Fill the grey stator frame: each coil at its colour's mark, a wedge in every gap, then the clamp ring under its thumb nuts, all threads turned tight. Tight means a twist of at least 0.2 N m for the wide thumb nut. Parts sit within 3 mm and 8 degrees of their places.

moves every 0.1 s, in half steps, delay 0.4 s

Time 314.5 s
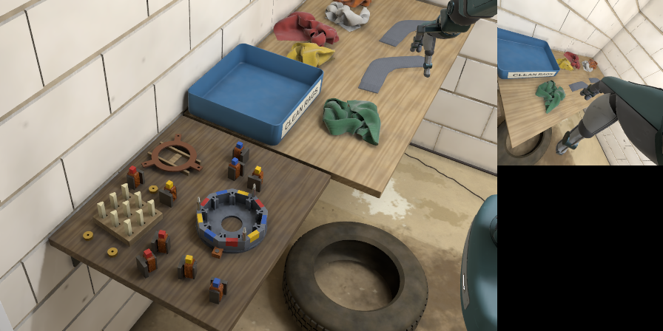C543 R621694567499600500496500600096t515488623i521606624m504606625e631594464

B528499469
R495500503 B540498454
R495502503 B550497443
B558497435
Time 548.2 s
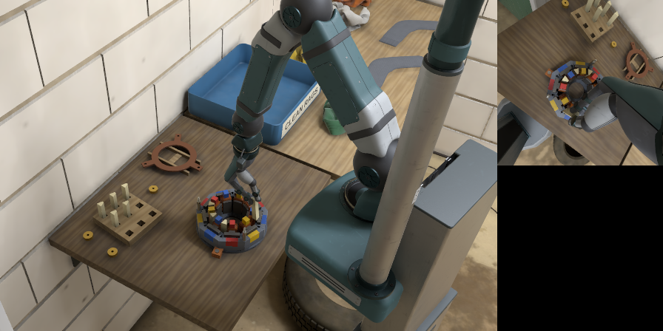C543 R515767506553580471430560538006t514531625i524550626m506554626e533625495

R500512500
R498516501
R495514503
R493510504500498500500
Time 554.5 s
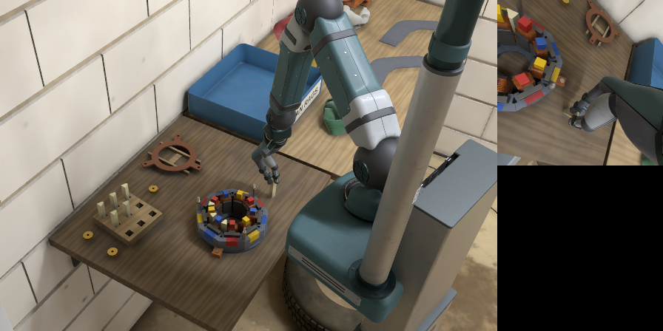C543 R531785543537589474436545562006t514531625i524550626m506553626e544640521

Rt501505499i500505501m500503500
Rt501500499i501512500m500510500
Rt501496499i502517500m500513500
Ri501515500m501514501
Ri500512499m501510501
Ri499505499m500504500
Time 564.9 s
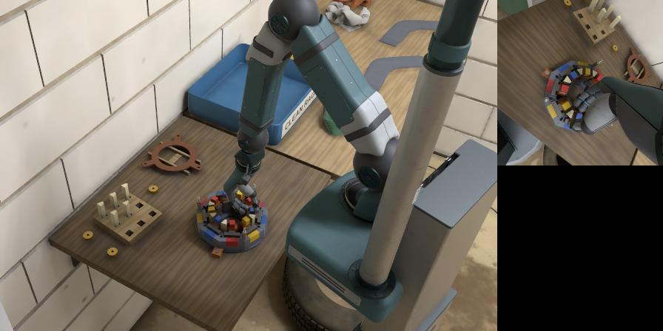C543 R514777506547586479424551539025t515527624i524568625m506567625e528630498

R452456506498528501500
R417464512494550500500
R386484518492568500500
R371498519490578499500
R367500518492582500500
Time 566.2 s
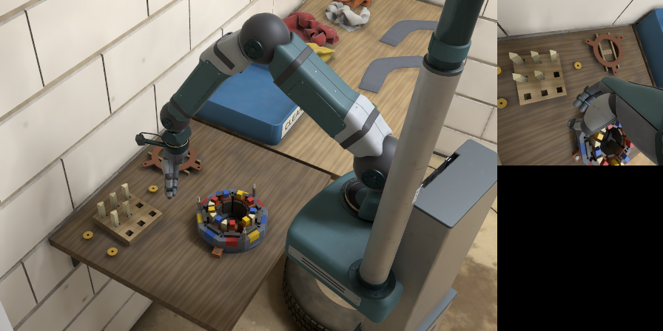C543 R458770512495580441503559580025t515527624i524566625m506567625e515641493

R468520503501522502500
hold
hold
R499498502500500500500
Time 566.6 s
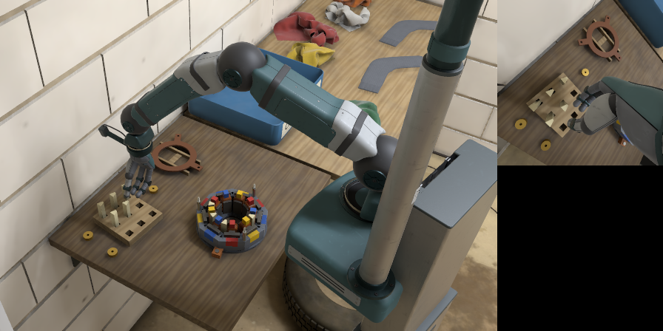C543 R434774513469580449543560567025t515527624i524566625m506567625e505657492

hold
R500500500
hold
hold
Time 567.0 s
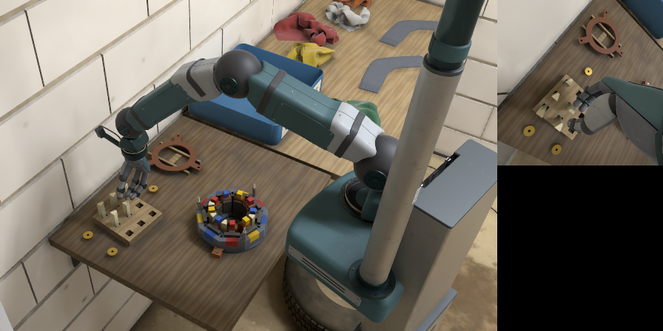C543 R431776514465580451547560565025t515527624i524566625m506567625e503661491

R500508500
R501516498
R501526498
R500532500
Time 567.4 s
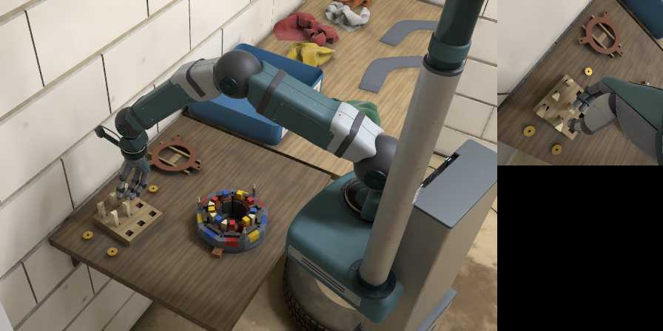C543 R431776514465580451547560565025t515527624i524566625m506567625e503661491

R500530500
R499522502t500505500i500496500m500495500
R504512501
R503504503i500496500m500495500
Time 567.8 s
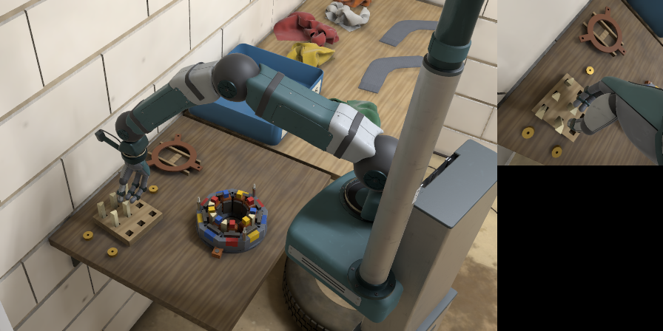C543 R431780513465580451547560565025t515527624i524566625m506567625e502663492

Rt500504500i500496500m500495500
R501500502t500504500i500496500m500495500
Rt500504500i500496500m500495500
Rt500499500i500495500m500495500
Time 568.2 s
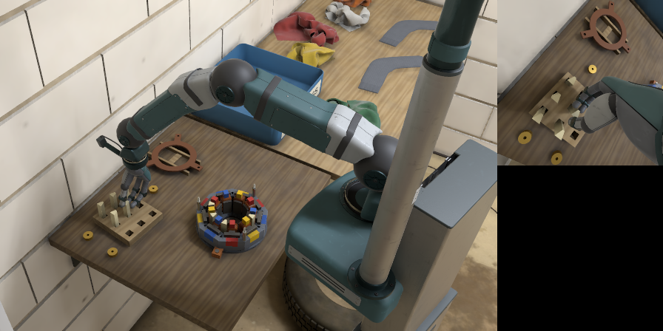C543 R431784514465580451547560565017t515531624i524563625m506563625e501667492

Ri500495500m500495500
Ri499494500m500494500
Ri499494500m500495500
Rt500504499i499496499m500499499
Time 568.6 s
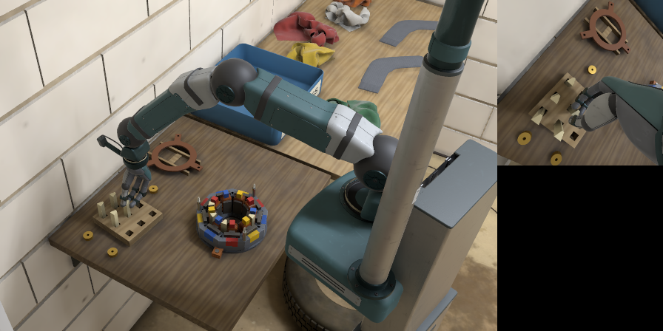C543 R432784514465580451547560565011t515533625i524560625m506558626e501667492

R500498500t501508498m500498498
R500490500i499499498
R500482500
R500472500
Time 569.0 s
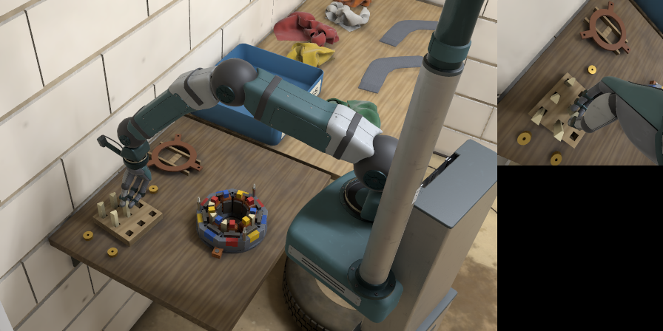C543 R432784514465580451547560565010t515529625i524555626m506553626e501667492

R502466499
R514462496500494500500
R533458493500486500500
R564434490500474500500
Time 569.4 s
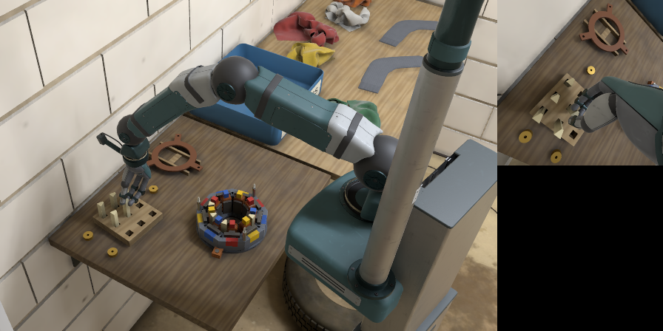C543 R432781514465580451547560565008t516532624i524556625m506553625e502665492

R593412484500464500500
R611412479500456500500
R618430475499452498500
R618460475499452498500
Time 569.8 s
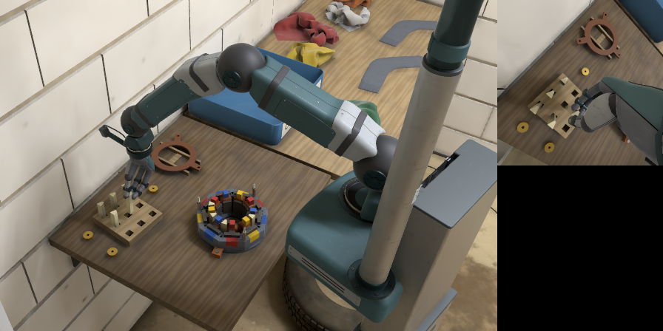C543 R437773513468580449542560568008t516532624i524557625m506553625e504657491

R618484475499452498500
R618496477499454498500
R618500475498454499500
R618506475500456500500
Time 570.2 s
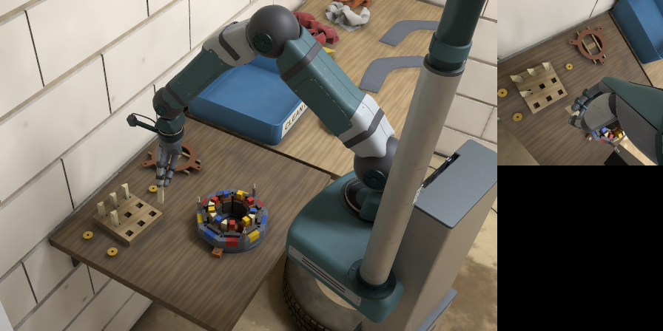C543 R460756508485580442519560578008t516532624i524557625m506553625e518635489

R616516475500456500500
R605532477499460498500
R589544481499468498500
R556538488498480499500
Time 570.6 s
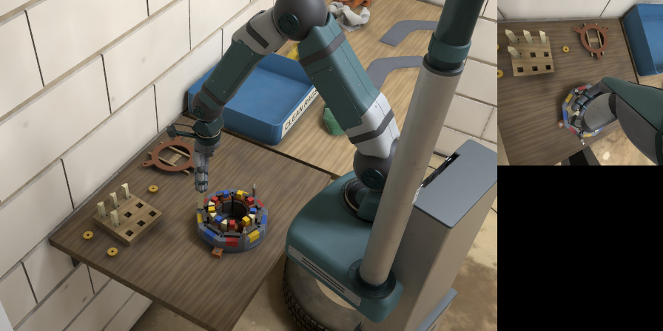C543 R486756503505580440492560580008t516532624i524557625m506553625e530624487

R526526495500490500500
R507518498
R502514499
R498510499
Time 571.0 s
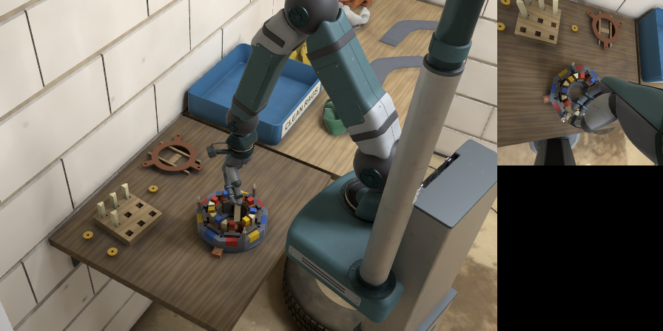C543 R507763499521580443472560575008t516532624i524557625m506553625e535621489

R500506500
hold
hold
hold
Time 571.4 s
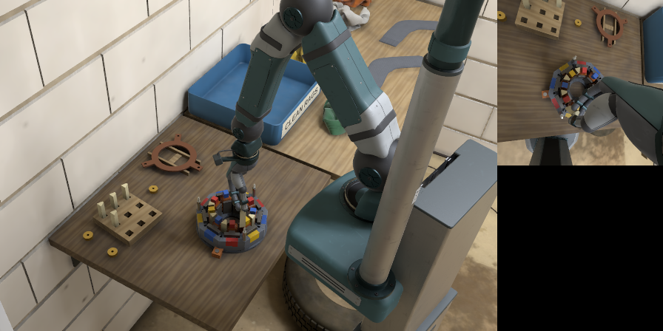C543 R509766498522580444470560574008t516532624i524557625m506553625e533623491

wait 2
R498508499501494502500
R499516498503488505500
R498518499503490503500
R497516503
R498512508500502500500
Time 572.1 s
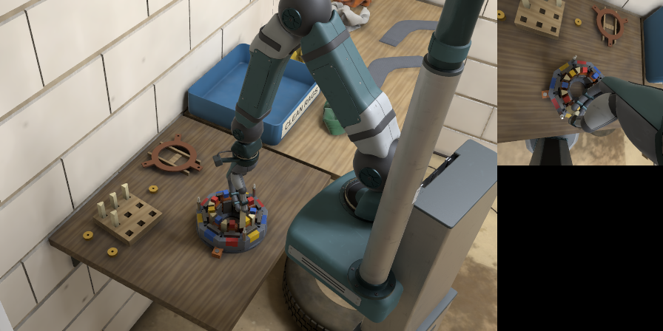C543 R509767498522580444470560574008t516532624i524557625m506553625e532624491

R497508511
R497506511
R497506510500502500500
R498512506
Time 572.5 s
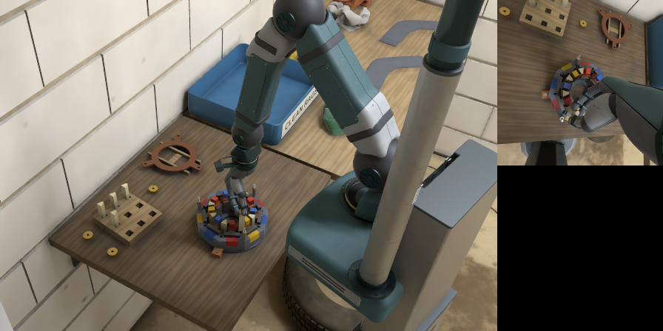C543 R509771499524581447465558573008t516532624i524557625m506553625e530626493

R500516500
R501522496
R500524492502498501500
R500516494
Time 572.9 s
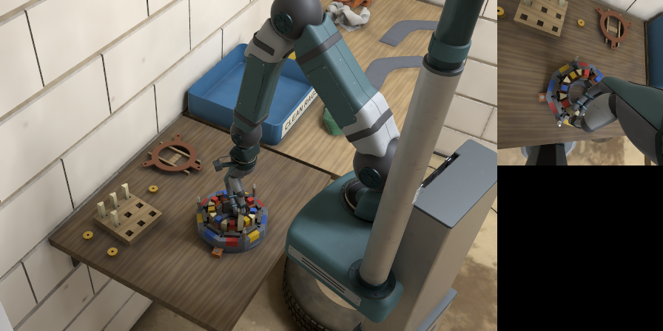C543 R508772501523581446466558574007t515532624i524557625m506553625e529628495

hold
R500500500500500500500
hold
hold
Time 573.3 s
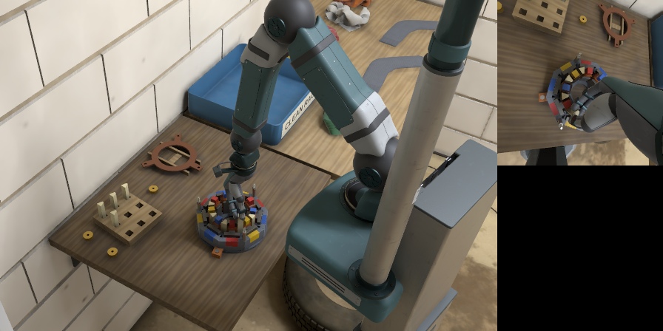C543 R508777500523581447465558574007t515532624i524557625m506553625e526631496

Rt500502500i499500500m500502500
Rt500498500i500506500m500509500
Rt500495500i500509500m500513500
Rt500494500i500509500m500512500
Ri500507500m500508500
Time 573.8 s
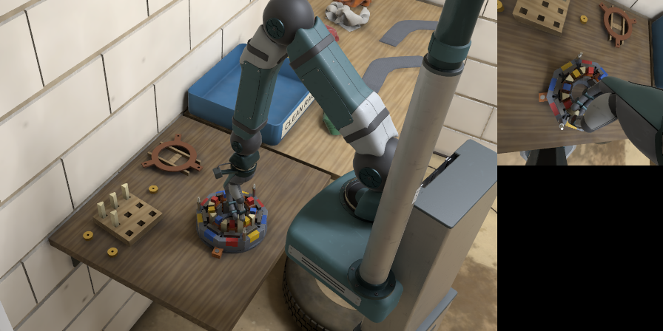C543 R508777500523581447465558574007t516532624i524557625m506553625e526632496

hold
Ri500506500m500501500
Ri501506501m500499500
R498500506
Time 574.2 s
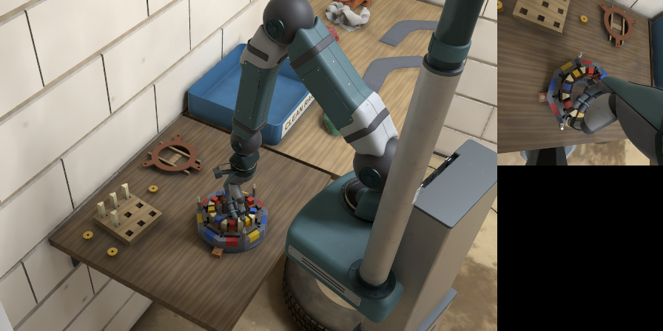C543 R508777500523581447465558574022t515528624i523563625m506565625e526632496

R497498510500502500500
Ri500502501
Ri500498500
Ri500497500
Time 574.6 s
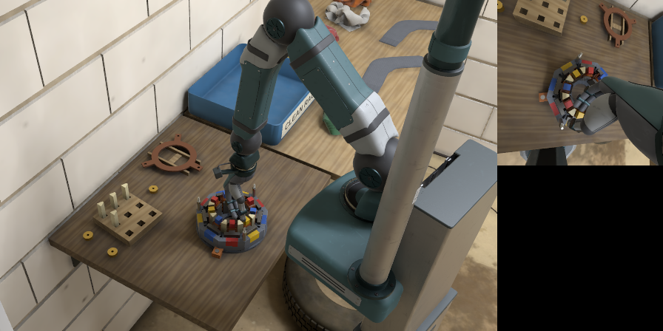C543 R508777500523581447465558574025t515527624i523565624m506567625e526631496

hold
R497496503500502500500
R481474509500508500500
R455456518500516500500
R420464530498530499500
